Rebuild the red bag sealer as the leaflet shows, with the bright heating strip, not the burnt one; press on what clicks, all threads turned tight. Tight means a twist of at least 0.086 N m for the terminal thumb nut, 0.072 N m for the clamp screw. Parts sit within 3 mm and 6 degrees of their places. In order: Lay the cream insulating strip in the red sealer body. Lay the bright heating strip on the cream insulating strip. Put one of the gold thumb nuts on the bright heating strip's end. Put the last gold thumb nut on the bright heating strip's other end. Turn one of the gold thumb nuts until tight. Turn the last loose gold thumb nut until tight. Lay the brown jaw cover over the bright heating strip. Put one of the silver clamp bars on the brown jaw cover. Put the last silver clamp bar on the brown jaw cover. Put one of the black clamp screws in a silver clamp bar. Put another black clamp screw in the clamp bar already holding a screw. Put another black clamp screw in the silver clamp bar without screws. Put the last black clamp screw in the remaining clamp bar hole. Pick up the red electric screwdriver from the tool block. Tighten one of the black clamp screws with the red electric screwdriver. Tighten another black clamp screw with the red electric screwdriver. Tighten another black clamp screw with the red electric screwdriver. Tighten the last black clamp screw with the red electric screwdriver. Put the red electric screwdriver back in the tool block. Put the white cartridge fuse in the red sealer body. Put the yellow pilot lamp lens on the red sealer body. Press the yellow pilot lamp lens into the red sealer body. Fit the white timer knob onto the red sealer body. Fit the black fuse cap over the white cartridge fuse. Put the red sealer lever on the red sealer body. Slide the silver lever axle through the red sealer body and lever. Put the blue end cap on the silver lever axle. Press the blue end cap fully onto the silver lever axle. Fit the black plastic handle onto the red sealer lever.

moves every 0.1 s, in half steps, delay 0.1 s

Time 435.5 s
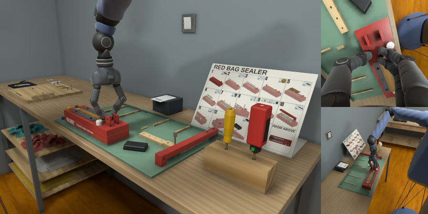C517 R449569477502600500406502465015t500482675i515520678m485520678e498431398

R492508497t500491505
R495498498t500491504e502494495
R496494500
R501492502t500493502
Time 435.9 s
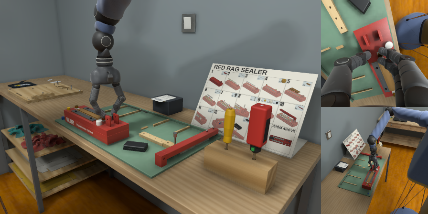C517 R448568476501600499406500465020t500477679i515520678m485520678e498430398

R513494514
R524498524t500502498
R518506520t500505497
R505514506t500506497
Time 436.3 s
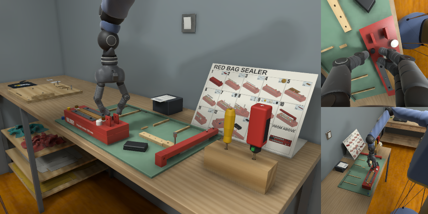C517 R452569480499600499406499465022t500475678i515520678m485520678e498430399

R498520501
R497518499
hold
R498502501
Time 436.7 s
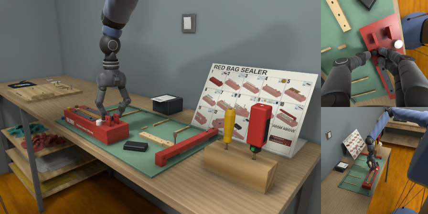C517 R452572480499600499406499465018t500479676i515520678m485520678e498432399

Rt500504500i500496500m500496500
Rm500495500
Rt500504500i500495500m500495500
Rt500504500i500495500m500495500
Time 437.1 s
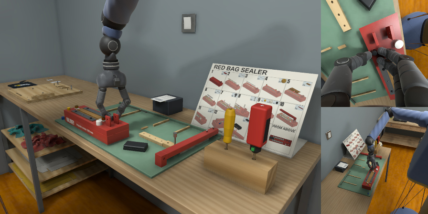C517 R452573480499600499406499465011t500482676i515516678m485516678e498432399

Rt500501500i500499500m500499500
Rt500502499i500499499m500498499
hold
R496496500t500503499i500497499m500498499
R496494500
hold
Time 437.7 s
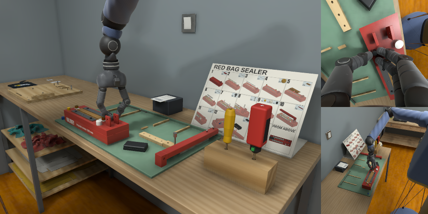C517 R452572480500600499406499465007t500483676i515514677m485513677e498432399

R498494501
R498494501t500503499
hold
hold
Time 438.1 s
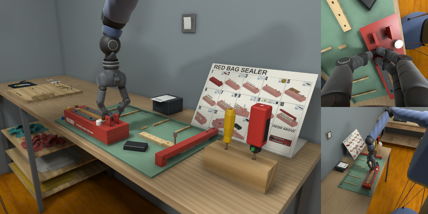C517 R452572480499600499406499465007t500484676i515514678m485512677e498432399

R496500500t500504499i500497499m500498500
R496502500
R497502499t500501500i500499500m500499500
Rt500499500i500501500m500502500
Rt500497500i500503500m500504500
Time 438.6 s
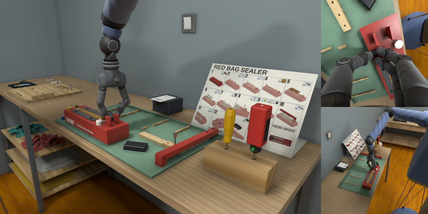C517 R452572480500600499406499465006t500484676i515514678m485511677e498432399

Rt500496500i500504500m500505500
Rt500496500i500504500m500505500
R496498502
Ri500502500m500503500
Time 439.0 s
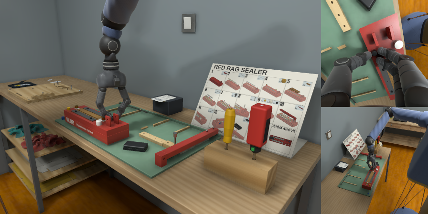C517 R452573480499600499406499465015t500480676i515518678m485516677e498433399

R498496501m500503501
R498488501
R498480501
R498476501
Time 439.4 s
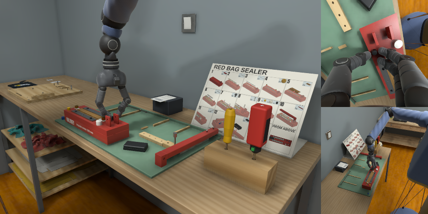C517 R452571480500600499406499465017t500479676i515519678m485519678e498431399

R495476498m500501500
R478484486e502488495
R465494476
R472500482
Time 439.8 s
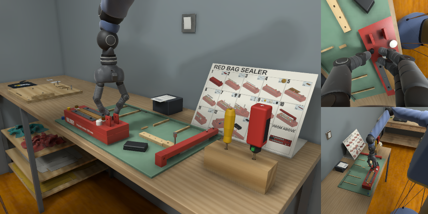C517 R449568477500600499406499465018t500479676i515519678m485520678e498429398

R488504492
R496506500
R496506502
R498506501
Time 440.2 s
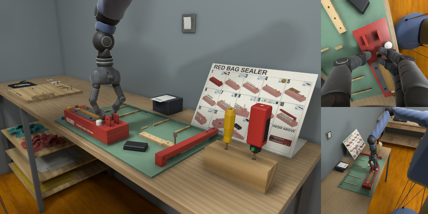C517 R448569476500600499406499465017t500480676i515519678m485520678e498430398

R496508502
R496512500
R496514500t500498501
R496518500t500497502
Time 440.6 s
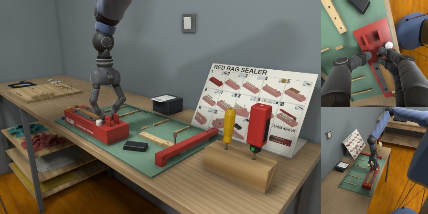C517 R448569476501600500406501465016t500481675i515519678m485520678e498431398

R496520500
R493520499t500496503
Rt500495504
Rt500494504
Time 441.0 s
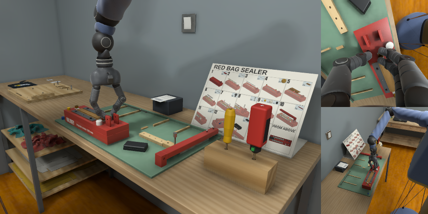C517 R448569476502600500406502466015t500482675i515519678m485520678e498431398

hold
Rt500493504
Rt500492505
R493518499
R493506499t500491505
R493496499
R496492500t500492503
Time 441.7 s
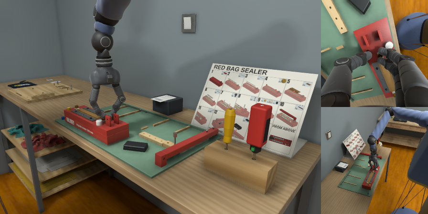C517 R448569476501600500406501465017t500480677i515519678m485520678e498430398

R502490504t500493502
R516492515
R529496524t500503498
R522506519t500506497
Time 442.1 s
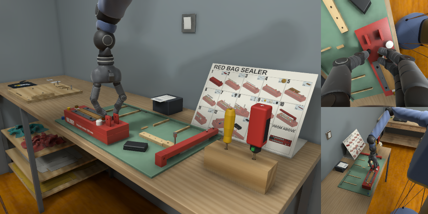C517 R450568478500600499406499465025t500472680i515519678m485520678e498430398

R506516508
R498520501e499510503
R498518501
hold
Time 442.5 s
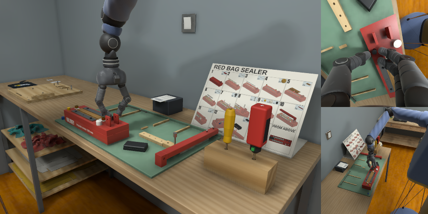C517 R452571480499600499406499465019t500478677i515519678m485520678e498431399

hold
Rt500505500i500496500m500496500
Rm500495500
Rt500505500i500496500
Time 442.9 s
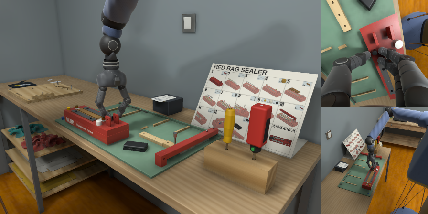C517 R452572480499600499406499465015t500480677i515518678m485518678e498432399

Rt500505500i500496500m500495500
Rt500502499i500499500m500499500
Rt500503498i500498499m500499499
R496498500t500504498i500497499m500498499
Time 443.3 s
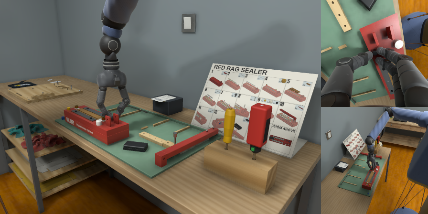C517 R452572480500600499406499465007t500484676i515515678m485513677e498432399

Rt500504499
R496496502
R496494502
R496492500
hold
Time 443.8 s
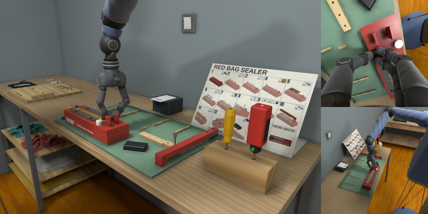C517 R452572480500600499406499465006t500485677i515514678m485512677e498431399

hold
hold
R498502501t500505498i500497499m500498500
R498504501
R497502499t500501500i500499500m500499500
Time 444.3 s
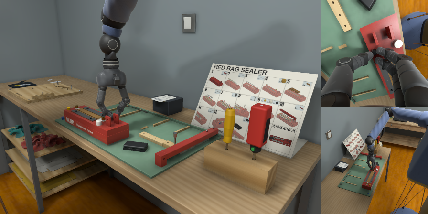C517 R452572480500600499406499465004t500485676i515514678m485511677e498432399

Rt500498500i500501500m500502500
Rt500497500i500502500m500504500
Rt500496500i500504500m500505500
Rt500496500i500505500m500505500
